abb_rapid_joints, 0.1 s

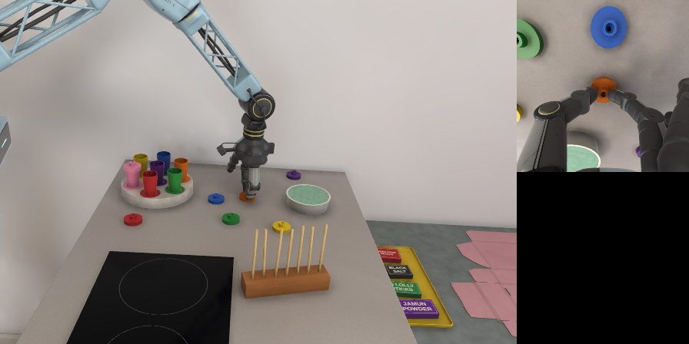R joints -14 54 -2 85 8 40 -83, 801 191 34, -1 7 -100, 1 100 7, 15, tips 0 -20 176, 30 118 163, 0 18 177, -30 117 163. Torso joints 662. Camera 452 -1009 687, 27 86 -43, 96 -27 7
MoveAbsJ [-14.1,53.8,-1.7,85.5,8.0,40.4,-82.6], vmax, fine, tool0;
g_MoveTo 15.1;
Set_thumb [0.0,-20.4,176.1];
Set_index [30.3,117.5,163.1];
Set_middle [0.0,17.9,177.3];
Set_ring [-30.3,117.3,163.3];
Set_torso [662.2];

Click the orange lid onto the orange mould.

MoveAbsJ [-14.2,52.6,-1.6,85.9,7.9,41.1,-82.4], vmax, fine, tool0;
g_MoveTo 0.5;
Set_thumb [0.0,-11.6,173.0];
Set_index [30.3,109.5,169.1];
Set_middle [0.0,8.2,173.7];
Set_ring [-30.3,109.3,169.2];
